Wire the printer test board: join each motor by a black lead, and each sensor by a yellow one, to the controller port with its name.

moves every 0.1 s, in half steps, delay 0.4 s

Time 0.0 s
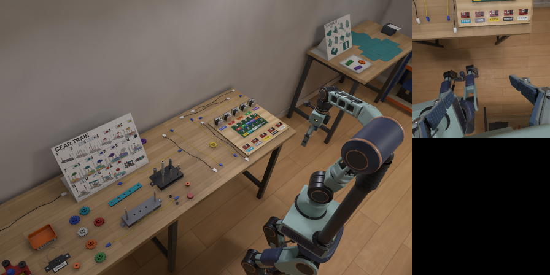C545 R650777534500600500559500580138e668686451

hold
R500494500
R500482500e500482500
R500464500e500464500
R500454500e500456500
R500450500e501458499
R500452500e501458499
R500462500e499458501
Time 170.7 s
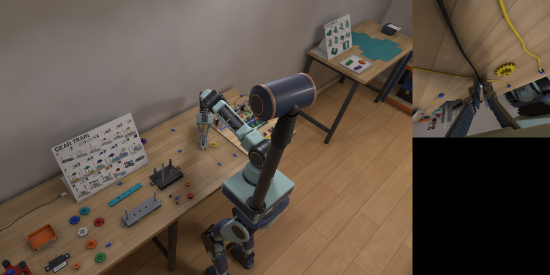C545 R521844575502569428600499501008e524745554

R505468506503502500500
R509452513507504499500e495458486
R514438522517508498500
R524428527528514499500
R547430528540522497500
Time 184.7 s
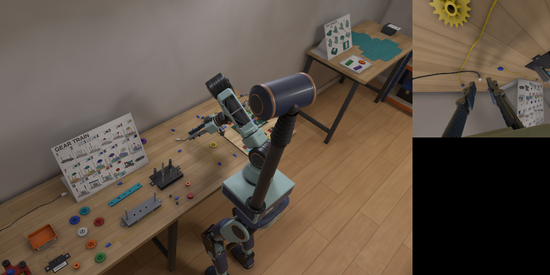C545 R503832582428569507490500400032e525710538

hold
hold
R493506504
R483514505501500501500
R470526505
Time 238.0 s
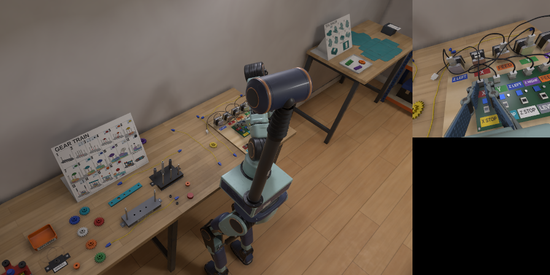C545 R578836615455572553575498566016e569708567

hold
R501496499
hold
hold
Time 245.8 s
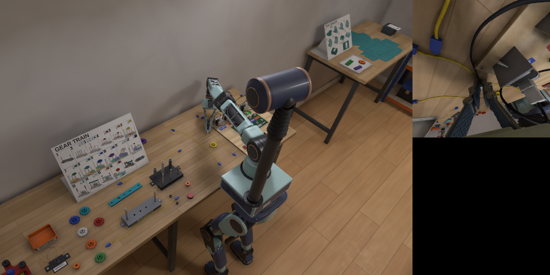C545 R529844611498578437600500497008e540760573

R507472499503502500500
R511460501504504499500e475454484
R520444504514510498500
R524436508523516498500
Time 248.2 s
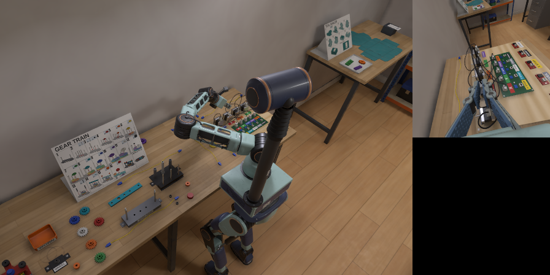C545 R557810630556564552568501426008e491751511

R504522504
R503512503
R500506500
hold
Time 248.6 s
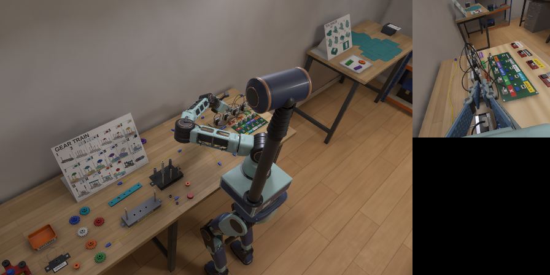C545 R561818631559561552567500425008e491758513

hold
hold
hold
R491500505501500501500
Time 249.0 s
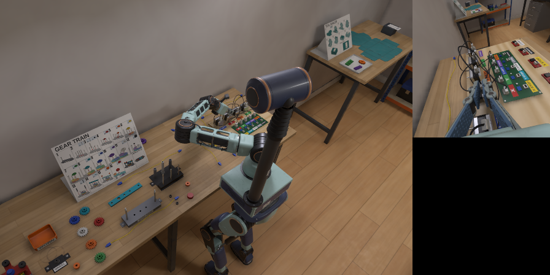C545 R561821632559561553567500425008e491760514

R482500510503500500500
R487498509
hold
R500500500
R500504500
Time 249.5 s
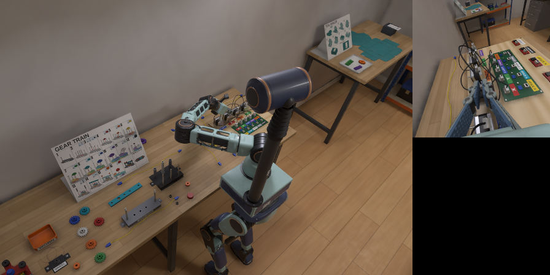C545 R560821633558561553567501426008e491760514

R500508500
R500508500
R500508500
R500510500e500512497
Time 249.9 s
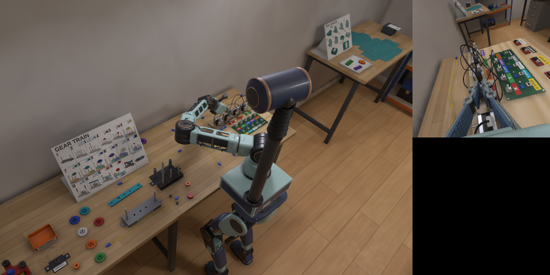C545 R559821633559561553567501426008e491761514

R500512500
R499514499
hold
hold
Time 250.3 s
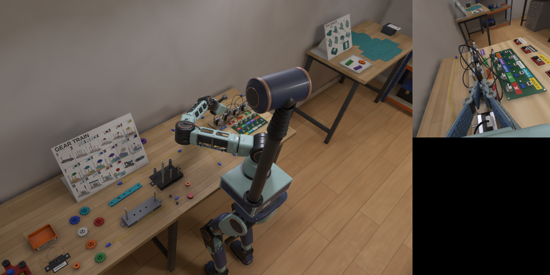C545 R559823634559560554567501426008e491762514

hold
R500518500
R500524500
R500530500499500501500
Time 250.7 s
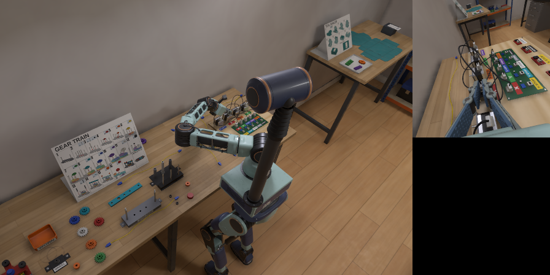C545 R559823634559560554567501426008e491764514

R500532500
hold
hold
R500516500
R501506501
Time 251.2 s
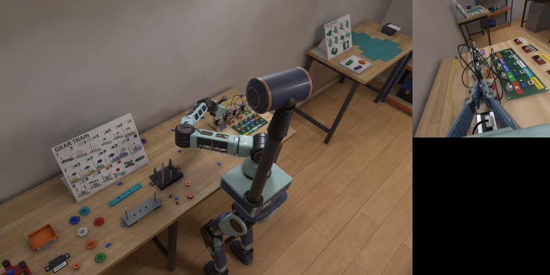C545 R559824633560558555567502426008e491766513

R501500501
R501496501
R500496500
hold
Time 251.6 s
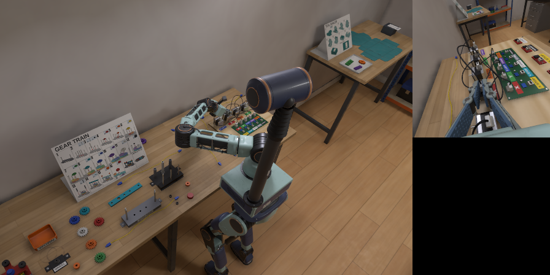C545 R559824634559559555567501426008e491766513

hold
R500498500500500500510
hold
R500502500
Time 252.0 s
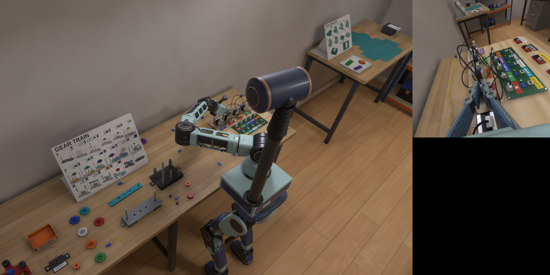C545 R559824634559561554567501426008e491763514

hold
R496498496
R491492490
R481486482
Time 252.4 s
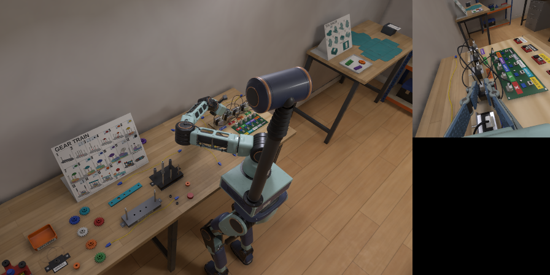C545 R559824634559561554567501426018e491763514

R473480476500500500514
R468466473
R466452468e492488458
R465438467
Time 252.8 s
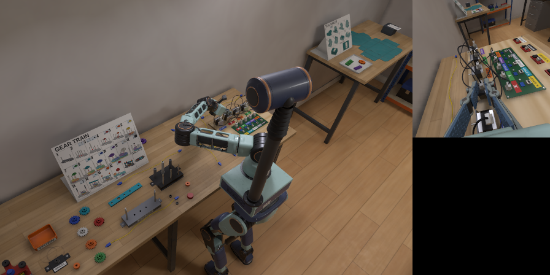C545 R557823632559561554567501426018e491763512

R465430470
R474440477
R484462485
R492484494
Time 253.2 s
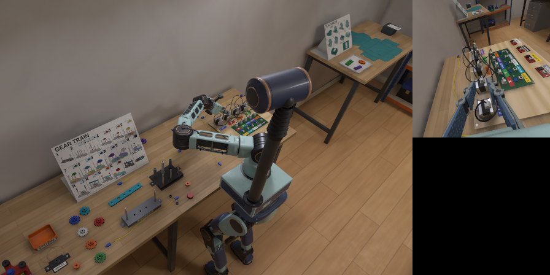C545 R551815626558561554567501426032e489760505

hold
hold
hold
R500490497
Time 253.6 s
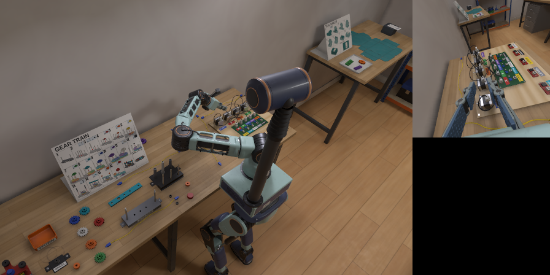C545 R545804621558561554567501426032e488755498

R502476493
R502454487
R504438483497496503500e502456482
R503432476493490507500
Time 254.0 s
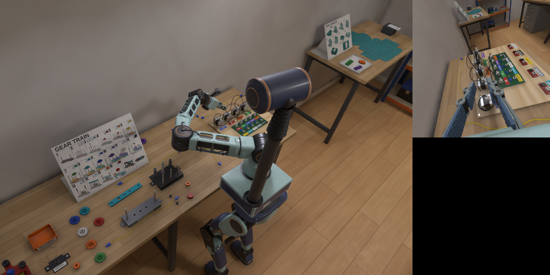C545 R545803621559561553567501425032e488755498

R505440469487482512500
R504464462479472519500
R504490459470464524500
R504514459463458525500
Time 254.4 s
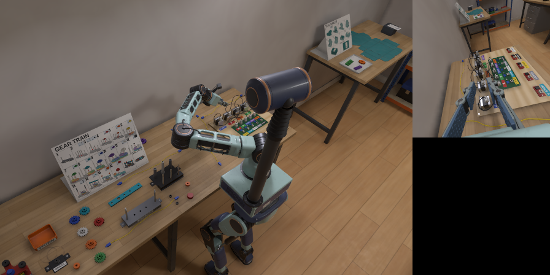C545 R546793618556563554568501427032e489749495

R504528462459454523500
R502534460456452520500e601376565
R502534460455452516500e589414573
R502532460453452513500e575446581
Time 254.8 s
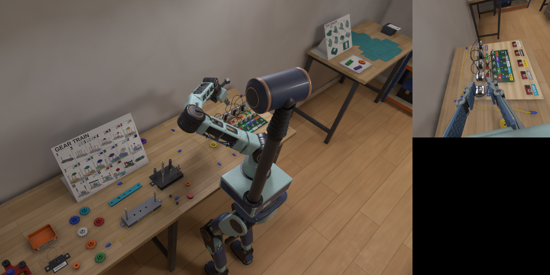C545 R547787610534579551583501444032e497719491

R505532461453454510500e553474584
R505532461453454504500e529500584
R507534459452454500500e511520581
R508536461452454494500e496538576
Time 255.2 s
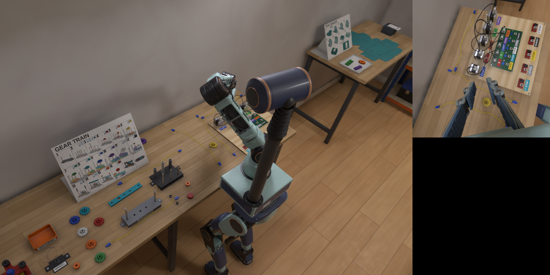C545 R548796600505597525598500480032e522689507

R511536461454454493500e486548569
R509536459454452487500
R509536459456454483500
R509534459457454479500
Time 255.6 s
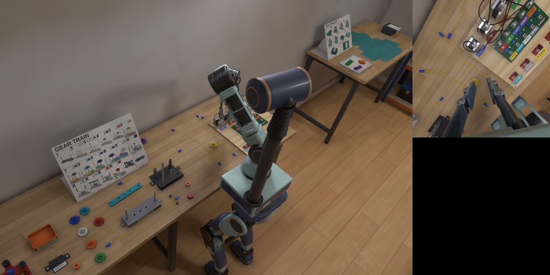C545 R549803593501600495599500510032e526690520

R512534462460454476500
R512538465466458477500
R512542468472464477500
R511544474480474480500e460562498
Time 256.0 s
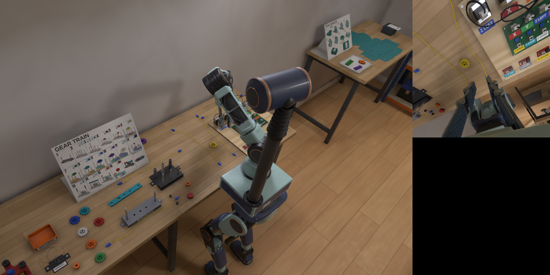C545 R551810584518591464590500544032e521702533

R508548479488482487500e468554497
R509546486495490494500e480540502
R509538492e491526505
R504526496500500500500e497514505
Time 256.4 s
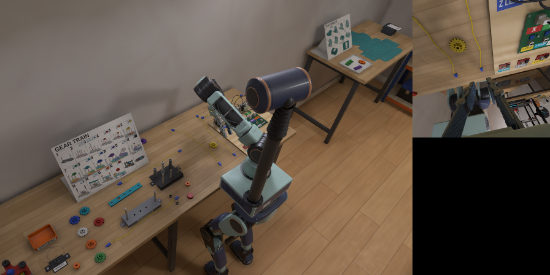C545 R554819577545575452572500569032e513716537

R502518496
hold
R500502500
hold
